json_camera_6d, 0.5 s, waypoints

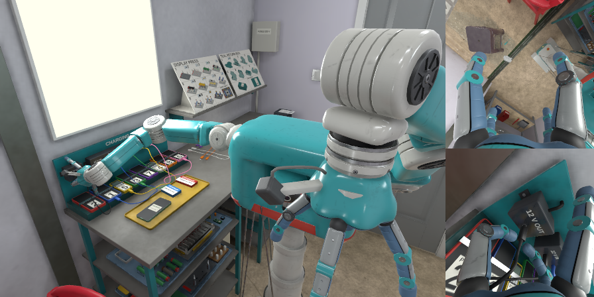R -598 121 1145, -69 13 72, 54 -57 62, 17, tips 0 -15 111, 96 0 108, 0 15 111, -96 0 108. L 131 129 318, 1 91 42, -83 -23 51, 126, tips 0 73 123, 73 0 123, 0 -73 123, -73 0 123. Base. Camera 741, -2 -91 -42
{"right": {"position": [-0.598, 0.121, 1.145], "rotation": [-0.491, -0.811, -0.318, 0.538, -0.569, 0.621], "gripper": 0.017, "thumb": [0.000, -0.015, 0.111], "index": [0.096, 0.000, 0.108], "middle": [0.000, 0.015, 0.111], "ring": [-0.096, 0.000, 0.108]}, "left": {"position": [0.131, 0.129, 0.318], "rotation": [-0.561, 0.355, -0.747, -0.827, -0.231, 0.512], "gripper": 0.126, "thumb": [0.000, 0.073, 0.123], "index": [0.073, 0.000, 0.123], "middle": [0.000, -0.073, 0.123], "ring": [-0.073, 0.000, 0.123]}, "base": [0.000, 0.000, 0.000]}

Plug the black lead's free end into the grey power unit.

{"right": {"position": [-0.599, 0.121, 1.145], "rotation": [-0.491, -0.811, -0.318, 0.538, -0.570, 0.621], "gripper": 0.000, "thumb": [0.000, -0.006, 0.112], "index": [0.096, 0.000, 0.108], "middle": [0.000, 0.007, 0.111], "ring": [-0.096, 0.000, 0.109]}, "left": {"position": [0.132, 0.129, 0.318], "rotation": [-0.561, 0.355, -0.748, -0.828, -0.231, 0.512], "gripper": 0.126, "thumb": [0.000, 0.073, 0.123], "index": [0.073, 0.000, 0.123], "middle": [0.000, -0.073, 0.123], "ring": [-0.073, 0.000, 0.123]}, "base": [0.000, 0.000, 0.000]}
